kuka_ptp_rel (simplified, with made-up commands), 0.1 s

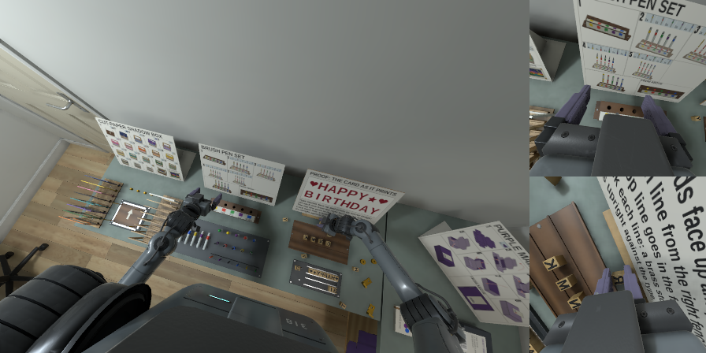R joints 13 38 -51 70 -42 -22 7, 346 -262 27, 6 25 -97, 97 -24 0, 23. L joints -46 22 -1 124 1 -36 21, 312 300 229, 67 0 -74, 0 -100 0, 94. Torso joints 780. Base. Camera 210 14 1004, 30 8 -95, 26 -97 0

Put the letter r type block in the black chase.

R: PTP_REL {A1 -0.22, A2 0.79, A3 0.37, A4 1.70, A5 -0.69, A6 -0.54, A7 0.90}
R: GRIP(14.3)
